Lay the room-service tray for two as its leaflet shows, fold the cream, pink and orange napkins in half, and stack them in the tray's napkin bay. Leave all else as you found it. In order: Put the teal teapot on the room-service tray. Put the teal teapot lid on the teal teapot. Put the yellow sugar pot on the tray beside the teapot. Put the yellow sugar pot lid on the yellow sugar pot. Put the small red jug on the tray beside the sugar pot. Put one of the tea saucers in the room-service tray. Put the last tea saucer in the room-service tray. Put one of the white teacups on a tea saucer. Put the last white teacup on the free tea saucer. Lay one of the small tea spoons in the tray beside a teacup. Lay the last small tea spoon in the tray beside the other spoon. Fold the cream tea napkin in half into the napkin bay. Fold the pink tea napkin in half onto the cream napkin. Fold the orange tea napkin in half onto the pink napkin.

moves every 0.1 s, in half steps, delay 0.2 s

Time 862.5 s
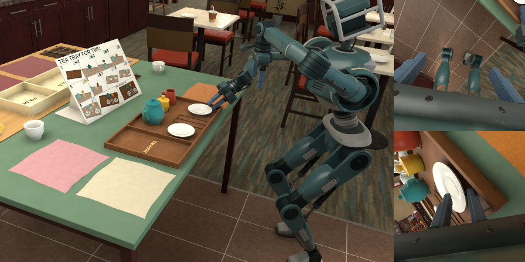C529 R535692658427563472558578522027e603647742 L576638612500600499495501600110e607593546

hold
hold
hold
R504490503
R509478504500500500505
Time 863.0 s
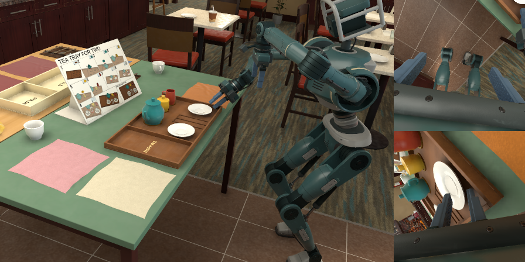C529 R536691658427563472559578522027e604647743 L576638612500600499495501600110e607593546

R517464505
R523452509500500498511
R522450513501502494500
R520454514502504488508
